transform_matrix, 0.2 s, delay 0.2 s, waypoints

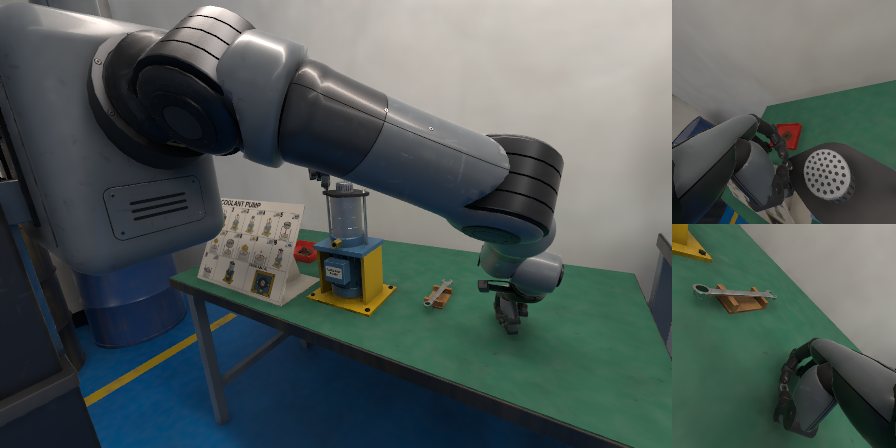R 627 -388 -1, 0 0 -100, 93 38 0, 1, tips 17 33 107, 25 57 108, 6 45 64, -14 42 56. L 568 75 317, 0 0 -100, -69 -72 0, 0, tips 16 -36 107, 25 -59 109, 6 -45 64, -13 -42 57. Base. Camera -94 -499 456, 74 61 -27, 62 -78 -8
right matrix: -0.378 0.926 0.000 0.627 0.926 0.378 0.002 -0.388 0.002 0.001 -1.000 -0.001; gripper: 0.001; thumb: 0.017 0.033 0.107; index: 0.025 0.057 0.108; middle: 0.006 0.045 0.064; ring: -0.014 0.042 0.056
left matrix: 0.722 -0.692 0.003 0.568 -0.692 -0.722 -0.002 0.075 0.003 -0.001 -1.000 0.317; gripper: 0.000; thumb: 0.016 -0.036 0.107; index: 0.025 -0.059 0.109; middle: 0.006 -0.045 0.064; ring: -0.013 -0.042 0.057
base: 0.000 0.000 0.000

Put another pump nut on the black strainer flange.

right matrix: -0.378 0.926 -0.002 0.627 0.926 0.378 0.001 -0.388 0.002 -0.001 -1.000 -0.003; thumb: 0.018 0.040 0.104; index: 0.024 0.050 0.105; ring: -0.013 0.042 0.056
left matrix: -0.129 -0.992 0.001 0.572 -0.992 0.129 -0.002 0.075 0.001 -0.001 -1.000 0.316; gripper: 0.001; thumb: 0.018 -0.042 0.104; index: 0.024 -0.051 0.105
base: 0.000 0.000 -0.001
